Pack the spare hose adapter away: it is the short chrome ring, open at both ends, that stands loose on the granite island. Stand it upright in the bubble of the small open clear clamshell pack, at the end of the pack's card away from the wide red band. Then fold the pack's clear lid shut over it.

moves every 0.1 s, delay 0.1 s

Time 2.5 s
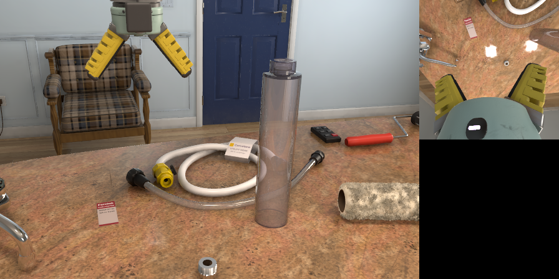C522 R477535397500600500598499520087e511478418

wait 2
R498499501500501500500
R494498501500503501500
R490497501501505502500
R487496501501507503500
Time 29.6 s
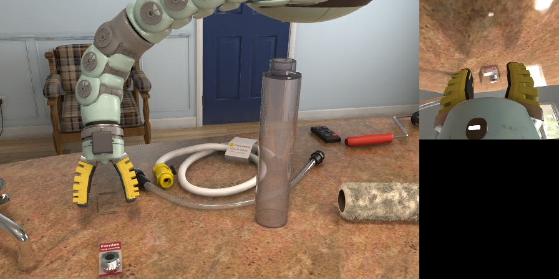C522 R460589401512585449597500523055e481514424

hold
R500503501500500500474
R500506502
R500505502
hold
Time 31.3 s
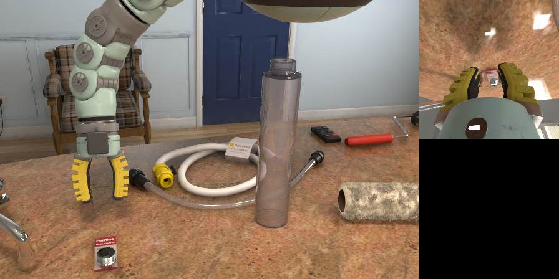C522 R457587402508595469597500524032e479504417

R491494508516500504500
R492496509517499504500
R493495509517499504500
R494495510516499505500
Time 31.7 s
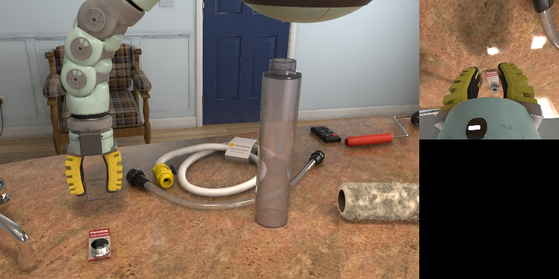C522 R454585405502600492597500525032e478499410

R494496511516499505500
R495497510516499505500
R497498510516500504500
R499498509516500504500
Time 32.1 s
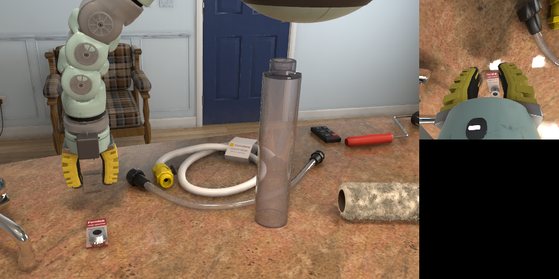C522 R452583410496599515596500527032e479498403

R500499508516500505500
R500499506516499505500
R501500504517499504500
R502501501516500505500
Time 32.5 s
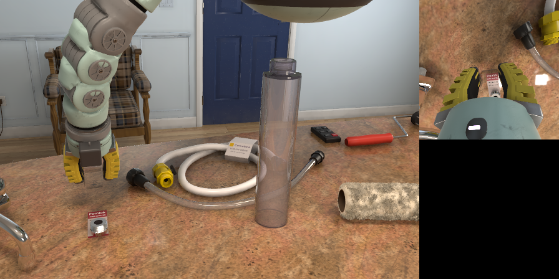C522 R452583413489592537596500527032e480499396

R502502499514500505500
R502503498512500504500e508517488
R502504497510500503500
R502505497507501502506
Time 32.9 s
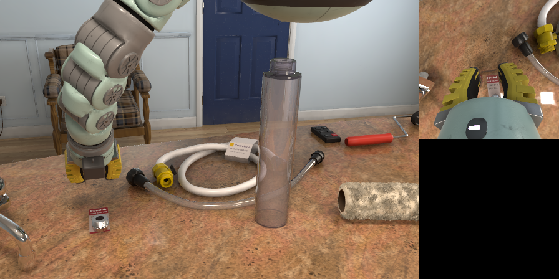C522 R452583413483582555596500528033e483505389

hold
R501504501
R501504502
hold
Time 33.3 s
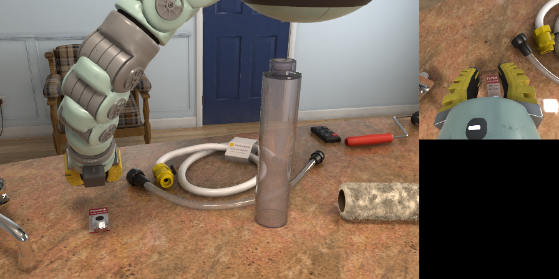C522 R452583412482578561596500528033e485508386

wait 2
R502504498
R503504494
R504504492
R504504493
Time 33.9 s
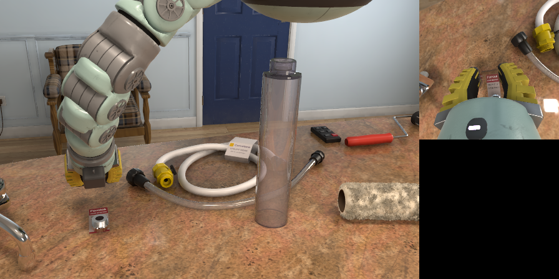C522 R453583410482577561596501528032e485509386

hold
R502502499500500499500
hold
hold
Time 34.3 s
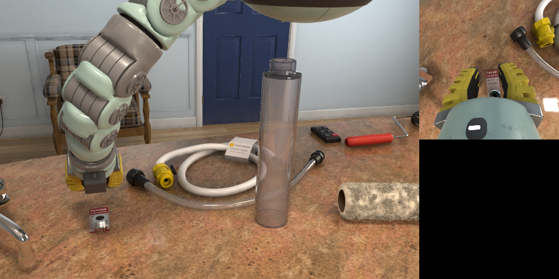C522 R453584408482578561596500528032e486509384

R500501501500500500518
hold
hold
hold
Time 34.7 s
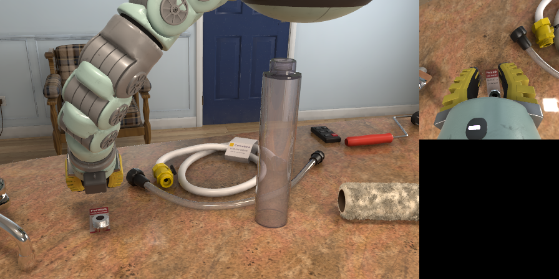C522 R454584408482578561596500528036e486510384

R500500500
hold
hold
R501502495497500499500
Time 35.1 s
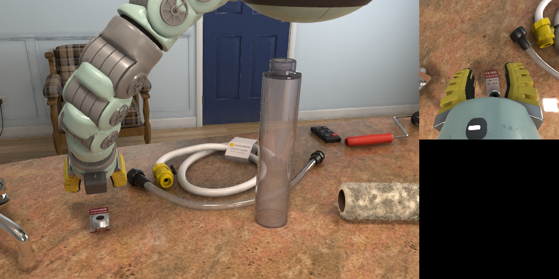C522 R454584409482578561596500528051e486510384

R504505487493500498500
R506510480490500497500
R507515477487500496500
R507519480486501496500
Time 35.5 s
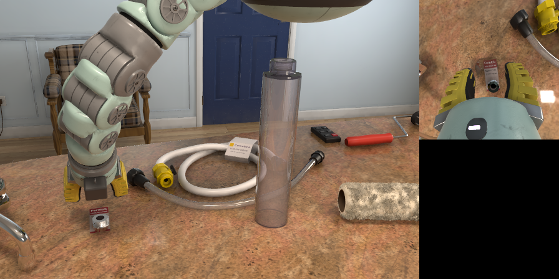C522 R455587403485584552596500528051e486509384

R506519485488501496500
R504517491491500497500
R502513496
R500507499498500500500
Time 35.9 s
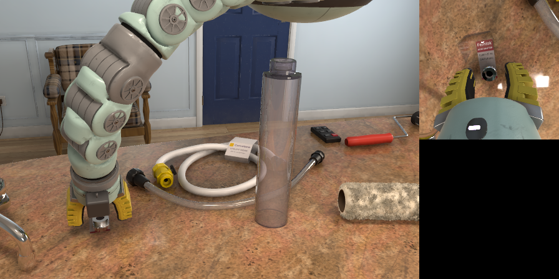C522 R457594397490592539596500527051e486513385

hold
R500500500
hold
hold
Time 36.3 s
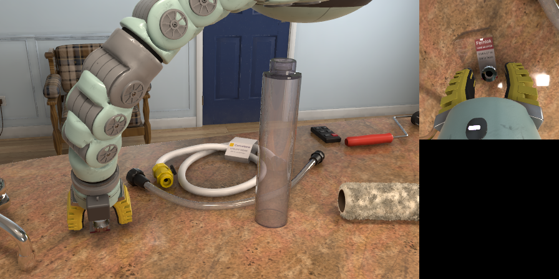C522 R458596397490592538596500527051e486514386

hold
R500500500500500500462
hold
hold
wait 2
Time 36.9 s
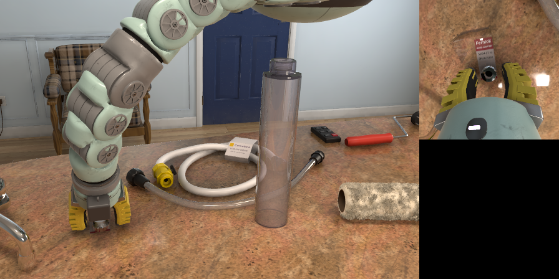C522 R458596397489592538596500527040e486514386

hold
hold
hold
R500500501
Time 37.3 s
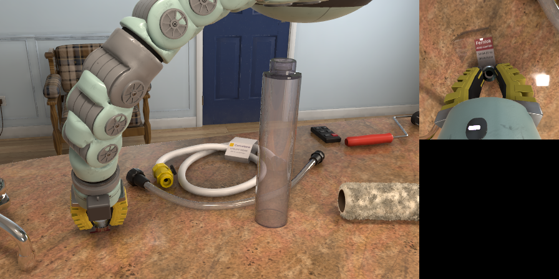C522 R458596397489592538596500527020e486514386

R500499501
R499497501500500500495
R497498501
R497499502
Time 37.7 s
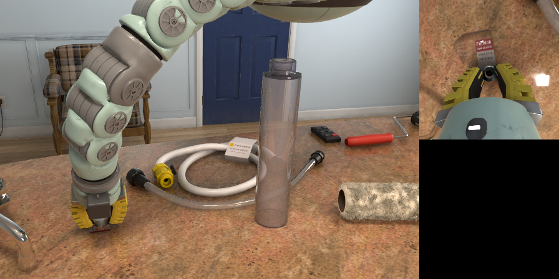C522 R457595397489592538596500527019e486513386

hold
hold
hold
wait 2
R499500499
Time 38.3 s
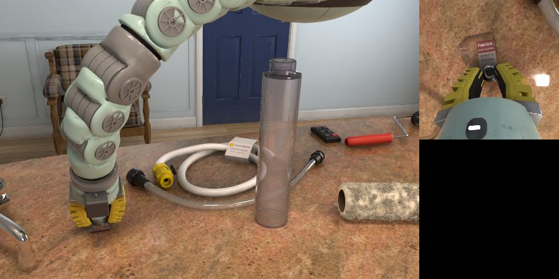C522 R457595398489592538596500527019e486513386

hold
R500502499
R501503500
hold
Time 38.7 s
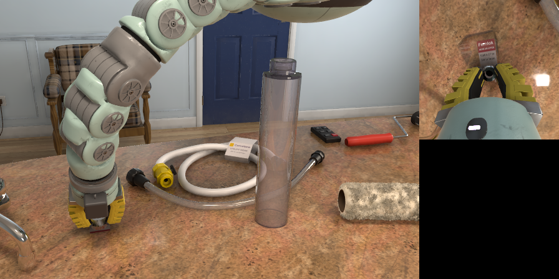C522 R457595397490592538596500527019e486514386

hold
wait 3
R500501500500500500520
hold
hold
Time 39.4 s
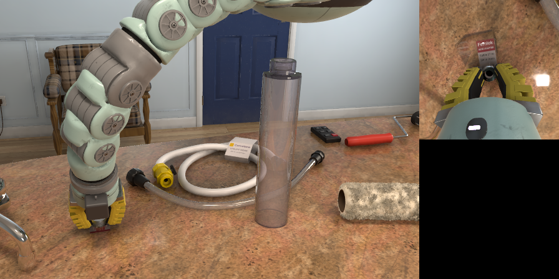C522 R457596397490592538596500527019e486514386

hold
hold
hold
hold
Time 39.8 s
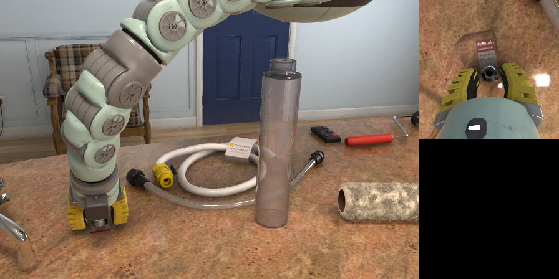C522 R457596397490592538596500527038e486515386

hold
R500492496
R502477490
R502474489
R502485494
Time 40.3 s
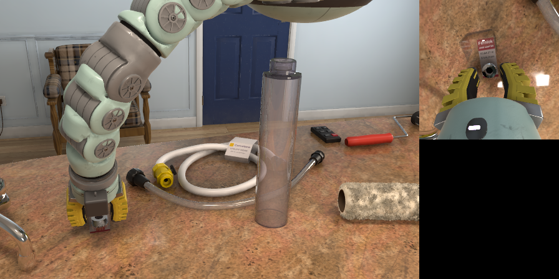C522 R457592396489592538596500527038e486510385

R502497500
hold
hold
hold
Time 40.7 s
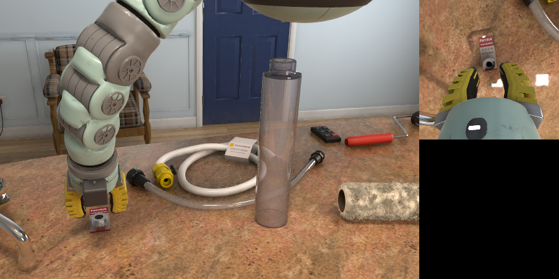C522 R458588394489592538596500527038e486506383

R498491498496500499462
R496481497492500498500
R492473503489500497500
R491475513488500496500
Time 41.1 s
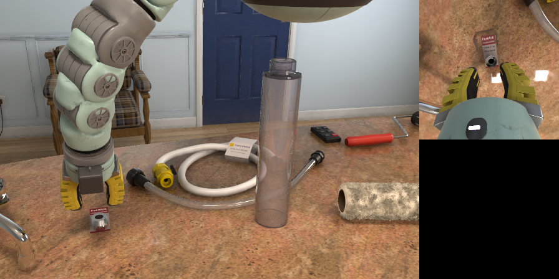C522 R456583393491595531596500527036e484500384

R490479523488500496500
R491487530487499496500
R492493533487499496500e491492548
R495499535488500496500e497502551
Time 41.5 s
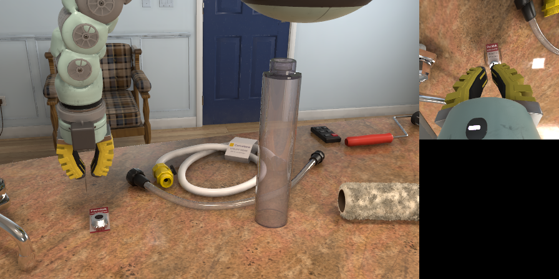C522 R452575403496599513596501527005e480490397

R498503533490500496500e499508547
R501507530491499497500
R502510517
R501512502
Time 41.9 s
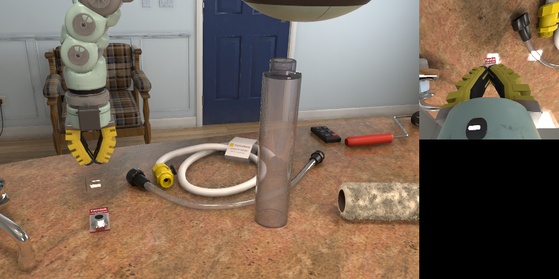C522 R452577415500600500596500528000e478491415

R501509494
R503506489
R504505488
R503506489
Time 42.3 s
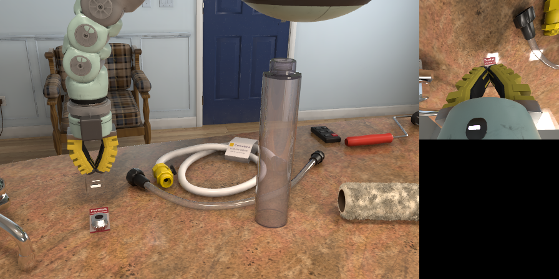C522 R452580412500600500596500528000e478495415

R503507490
R503508489
R503509489
R503510489
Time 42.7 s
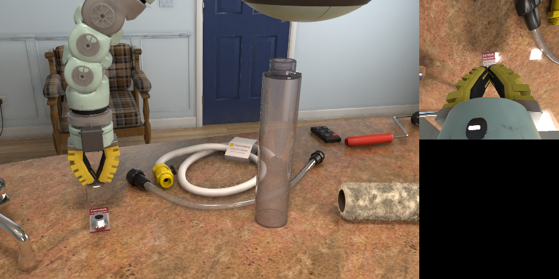C522 R454583408500600501596500528000e479497412

R503511490
R502511491
R501508494
R501503498
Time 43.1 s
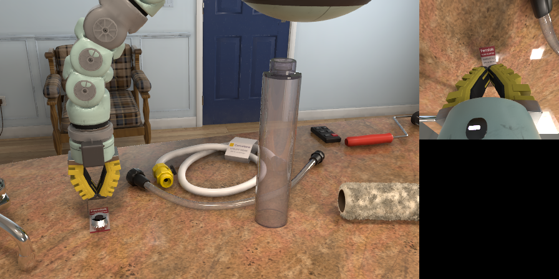C522 R455587404500600501596500528000e480501409

hold
hold
hold
R500502499
R500504497
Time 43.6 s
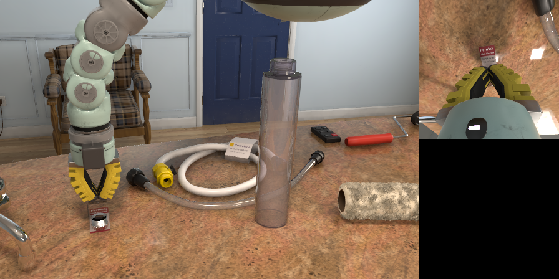C522 R455588404500600501596500528000e480502408

R501505496
R501504496
R500504498
R499505499
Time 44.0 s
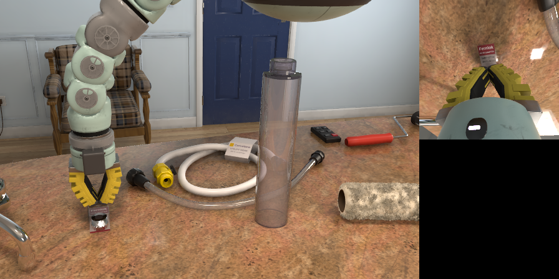C522 R455590402500600501596500528000e480504408

R499505500
R501505500
R501506500
R501507500
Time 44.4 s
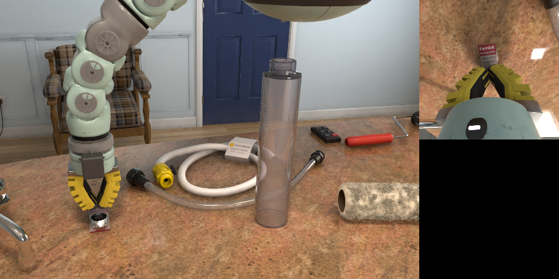C522 R455591402500600500596500528000e480506408

R502508500
R502510500
hold
R501500501
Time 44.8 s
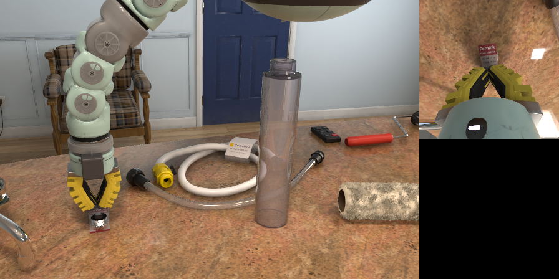C522 R455591402500600500596500528000e480506408

hold
hold
R502502499
hold
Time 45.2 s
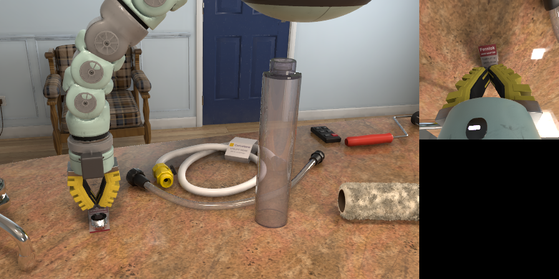C522 R454591402500600500596500528000e480506408

hold
R504496499499500499500
R506491496
R508490481e504489489
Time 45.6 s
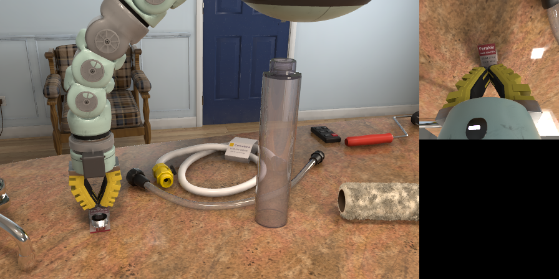C522 R456590402500600500596500528000e480505408

R509492465e509494480
R512502460e509504476
R510510467e507512480
R506513480e504515489
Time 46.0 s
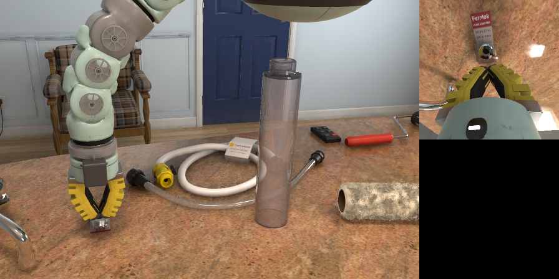C522 R459589389500600500596500528000e483503400

R502512493
R500508500
R500503502
R496500512
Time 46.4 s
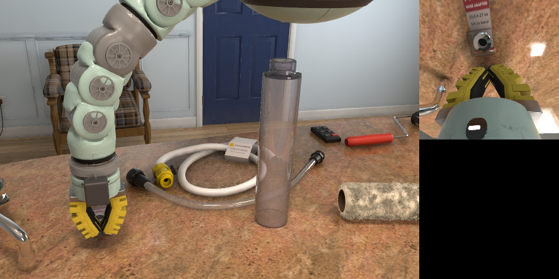C522 R461593386501600500596500528000e484508398

R493500523
R494499519
R499497505
R501491497
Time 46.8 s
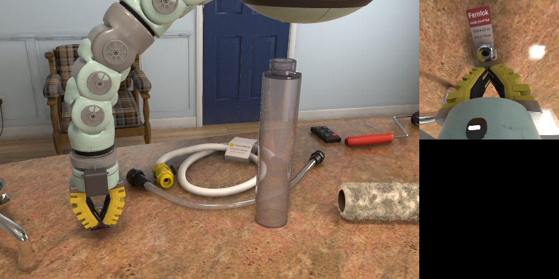C522 R459593392500600500596500528000e483508402

R500486501
R495490519
R490496533
R492500528
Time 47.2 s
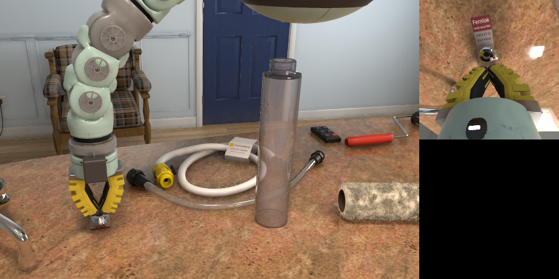C522 R457588396500600500596500528000e482503403

hold
R500500500
hold
hold
R500501500
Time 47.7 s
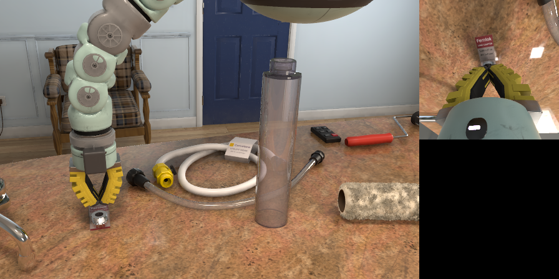C522 R456588401500600499596500528000e481504408

R500503501
R500504501
R500505501
R500505501
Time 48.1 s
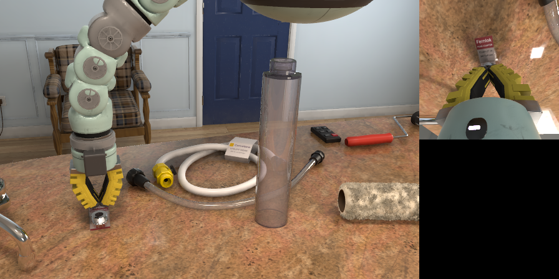C522 R456590401500600499596500528000e481505409

R500506501
R500506500
R500507500
R500509501
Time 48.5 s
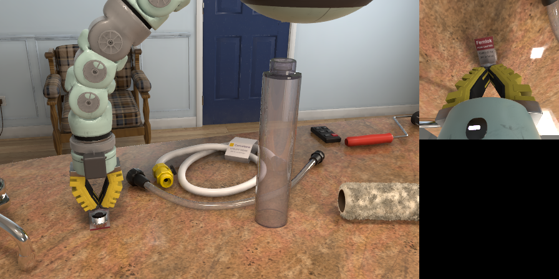C522 R456591401500600499596500528000e481506409

R500510501
R500500501
R501500501
hold
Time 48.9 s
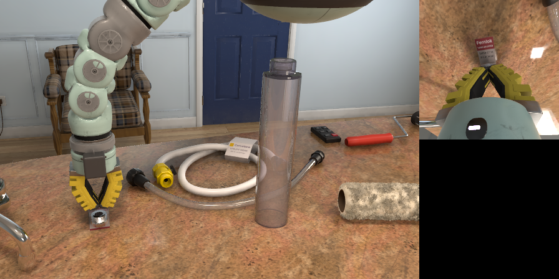C522 R456590402500600499596500528000e481506409

hold
hold
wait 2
R501504499
R501506500500499499500
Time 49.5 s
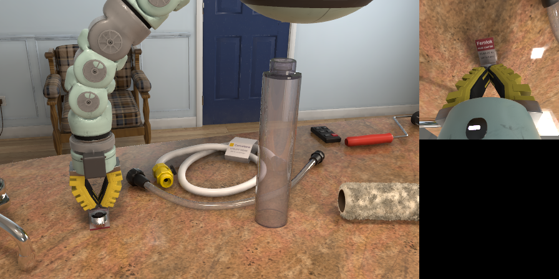C522 R455591402500600500596500528000e481506409

R501508500
R501510500
R501511500
R502513500
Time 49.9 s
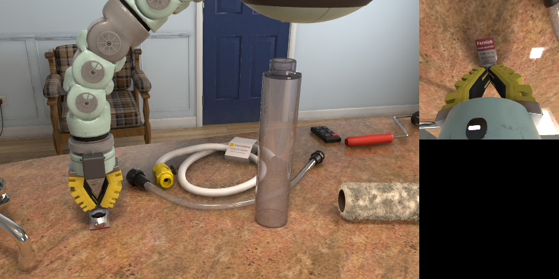C522 R455591402501600499596499529000e481507409

R502515500
R502517500
R501501502500500500500
hold
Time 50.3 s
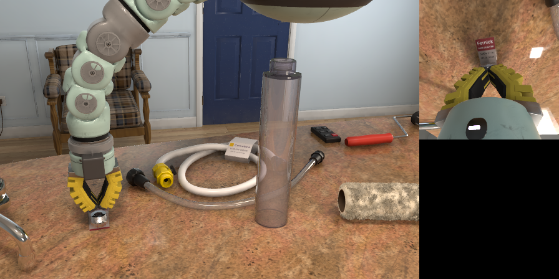C522 R455591402501600499596499529000e481508410

hold
hold
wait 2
R501502499
R501501499
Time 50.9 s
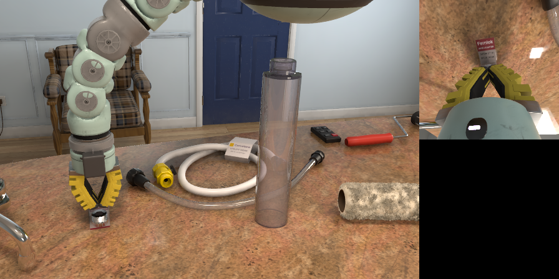C522 R455591402501600499596499529000e481507410

R501500499500500500540
R501496499
R501492498501501501500
R502489494
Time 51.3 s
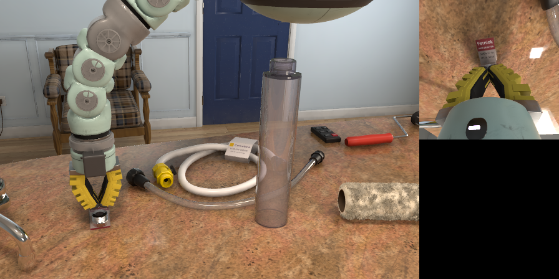C522 R456590402501600499596499529000e481506410

R504490490
R502494491
hold
hold
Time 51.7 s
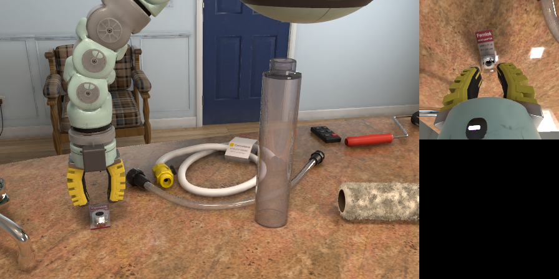C522 R456586399500600500596500528034e481501406

hold
hold
R504501488500500500460
R508502476500500500460
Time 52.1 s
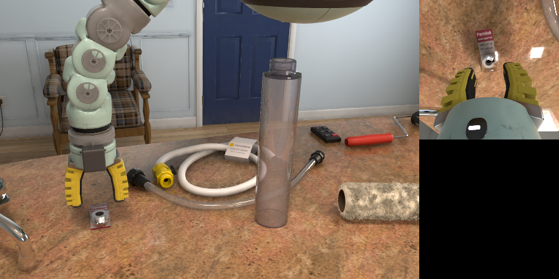C522 R456586399500600500596500528047e481501406

R510506469500500500460e507506481
R508510473e507512486
R506513481
R503513490500500500460
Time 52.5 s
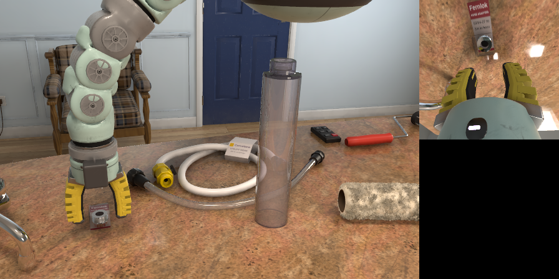C522 R460589388500600500596500528043e483504399

R501509497500500500465
hold
R499500499
R498500503
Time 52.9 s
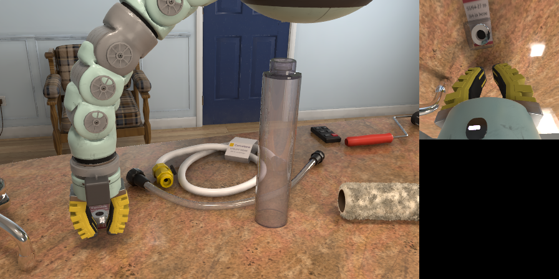C522 R461593386500600500596499528010e484508397

R493500522
R489500539
R491500532
R497500512
